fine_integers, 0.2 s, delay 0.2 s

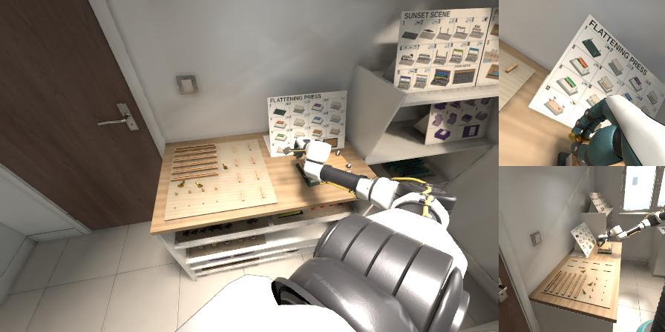R 404 -644 108, 22 -18 -96, 74 -61 28, 7, tips 14 35 125, 24 56 126, 6 57 125, -10 43 56, -22 42 51. Base. Head -40 46. Camera 49 -61 707, 53 -44 -72, -64 -77 0
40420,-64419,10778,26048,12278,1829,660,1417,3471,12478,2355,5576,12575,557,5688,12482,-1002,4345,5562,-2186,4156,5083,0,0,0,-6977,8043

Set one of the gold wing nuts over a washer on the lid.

40683,-64167,10819,26043,12285,1786,0,1700,5263,11873,2184,4629,12175,538,4956,12123,-1015,4373,5544,-2113,4074,5147,6266,2113,-1190,-6976,8042
